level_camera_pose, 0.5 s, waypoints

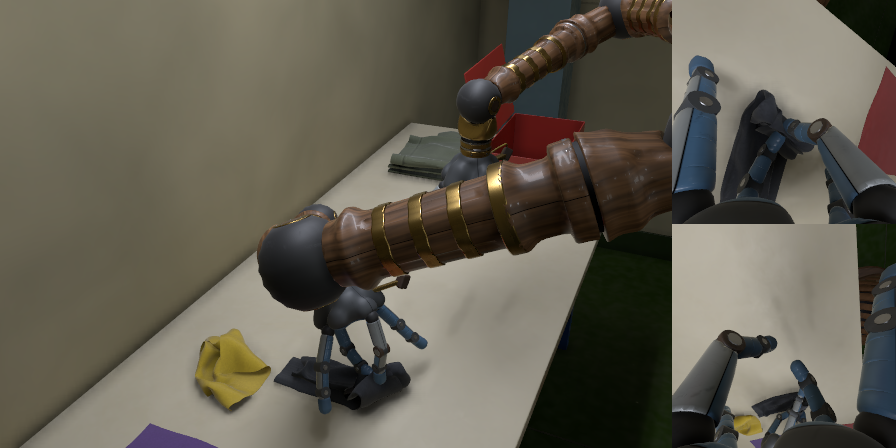R 248 691 1223, 0 100 0, -3 0 -100, 35, tips 0 -27 179, 143 0 160, 0 27 179, -143 0 161. L 35 816 947, 32 87 -37, 57 -49 -66, 2, tips 0 11 180, 124 0 174, 1 -11 175, -115 0 177. Base. Camera 870, -2 47 88, 100 4 0
R562673556500600500497500400035t500500500i500500500m500500500r500500500 L509704487532587463557451434002t500500500i500500500m500500500r500500500 B500500500

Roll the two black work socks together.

Ri504500496r496500496 L506704490550577459559436451000t500476484i506500496m500523484
